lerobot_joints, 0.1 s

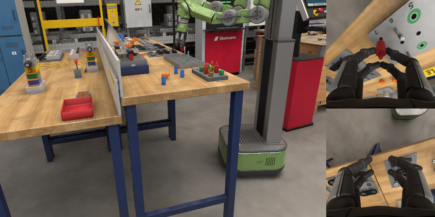R joints 26 8 85 25 106 163 -9, 511 -407 1070, 0 0 -100, 0 100 0, 36, tips 18 -26 146, 18 26 147, -18 26 147, -18 -26 147. L joints -30 4 69 36 40 -121 -41, 550 -64 975, 19 -7 -98, 37 93 0, 18, tips 18 17 146, 18 -17 146, -18 -6 142, -18 5 142. Torso joints 748. Base. Camera 666 1796 1225, 1 -93 -37, -100 0 -4
{"right_j1.pos": 25.9, "right_j2.pos": 7.9, "right_j3.pos": 85.1, "right_j4.pos": 24.9, "right_j5.pos": 106.5, "right_j6.pos": 163.1, "right_j7.pos": -9.4, "right_grip.pos": 28, "right_thumb_x.pos": 18.4, "right_thumb_y.pos": -26.0, "right_thumb_z.pos": 146.5, "right_index_x.pos": 18.4, "right_index_y.pos": 25.6, "right_index_z.pos": 146.7, "right_middle_x.pos": -18.4, "right_middle_y.pos": 25.6, "right_middle_z.pos": 146.7, "right_ring_x.pos": -18.4, "right_ring_y.pos": -25.6, "right_ring_z.pos": 146.7, "left_j1.pos": -30.0, "left_j2.pos": 4.2, "left_j3.pos": 69.5, "left_j4.pos": 36.1, "left_j5.pos": 39.5, "left_j6.pos": -120.9, "left_j7.pos": -40.7, "left_grip.pos": 14, "left_thumb_x.pos": 18.4, "left_thumb_y.pos": 16.8, "left_thumb_z.pos": 146.1, "left_index_x.pos": 18.4, "left_index_y.pos": -17.0, "left_index_z.pos": 146.3, "left_middle_x.pos": -18.4, "left_middle_y.pos": -6.1, "left_middle_z.pos": 142.0, "left_ring_x.pos": -18.4, "left_ring_y.pos": 5.2, "left_ring_z.pos": 142.1, "t1.pos": 748.0, "forward.pos": 0.0, "left.pos": 0.0, "turn_left.pos": 0.0}

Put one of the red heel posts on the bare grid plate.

{"right_j1.pos": 26.0, "right_j2.pos": 7.9, "right_j3.pos": 85.1, "right_j4.pos": 24.9, "right_j5.pos": 106.5, "right_j6.pos": 163.1, "right_j7.pos": -9.5, "right_grip.pos": 28, "right_thumb_x.pos": 18.4, "right_thumb_y.pos": -25.9, "right_thumb_z.pos": 147.0, "right_index_x.pos": 18.4, "right_index_y.pos": 25.9, "right_index_z.pos": 146.7, "right_middle_x.pos": -18.4, "right_middle_y.pos": 25.9, "right_middle_z.pos": 146.7, "right_ring_x.pos": -18.4, "right_ring_y.pos": -25.9, "right_ring_z.pos": 146.8, "left_j1.pos": -30.1, "left_j2.pos": 3.6, "left_j3.pos": 68.6, "left_j4.pos": 36.9, "left_j5.pos": 38.7, "left_j6.pos": -119.4, "left_j7.pos": -41.9, "left_grip.pos": 2, "left_thumb_x.pos": 18.4, "left_thumb_y.pos": 1.1, "left_thumb_z.pos": 139.7, "left_index_x.pos": 18.4, "left_index_y.pos": 5.8, "left_index_z.pos": 136.7, "left_middle_x.pos": -18.4, "left_middle_y.pos": 4.1, "left_middle_z.pos": 136.6, "left_ring_x.pos": -18.4, "left_ring_y.pos": -4.0, "left_ring_z.pos": 136.6, "t1.pos": 748.1, "forward.pos": 0.1, "left.pos": 0.0, "turn_left.pos": 0.0}
